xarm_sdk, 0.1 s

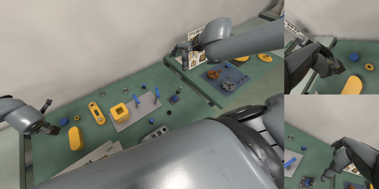R 464 -357 342, 0 0 -100, 100 0 0, 96, tips 17 -13 122, 29 106 123, 6 107 125, -13 40 67. L 405 400 178, 0 0 -100, -36 -93 0, 35, tips 16 -22 123, 26 -73 124, 6 -74 125, -13 -42 57. Base. Camera 116 -22 714, 49 -18 -85, -34 -94 0
right.set_servo_cartesian([463.6, -357.3, 341.7, -179.9, 0.1, 90.0])
right.set_gripper_position(850)
right.move_thumb(16.8, -12.9, 121.8)
right.move_index(29.1, 106.0, 123.5)
right.move_middle(5.6, 107.0, 124.6)
right.move_ring(-13.1, 39.8, 67.1)
left.set_servo_cartesian([404.9, 400.1, 178.2, 179.8, 0.0, -20.8])
left.set_gripper_position(313)
left.move_thumb(16.3, -21.6, 123.4)
left.move_index(25.9, -73.4, 124.5)
left.move_middle(5.6, -73.5, 124.6)
left.move_ring(-13.5, -42.1, 56.6)
base.move(0.0, 0.0, 0.0)

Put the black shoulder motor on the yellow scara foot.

right.set_servo_cartesian([463.0, -358.5, 341.5, -180.0, 0.0, 90.0])
right.move_thumb(16.8, -12.7, 121.9)
right.move_ring(-12.9, 39.8, 67.0)
left.set_servo_cartesian([421.0, 347.5, 184.0, 179.8, 0.0, -24.3])
left.set_gripper_position(181)
left.move_thumb(21.7, -62.6, 107.2)
left.move_index(24.0, -51.2, 118.3)
left.move_middle(5.6, -51.2, 116.4)
left.move_ring(-13.4, -42.3, 56.1)
base.move(-0.1, 0.0, 0.0)
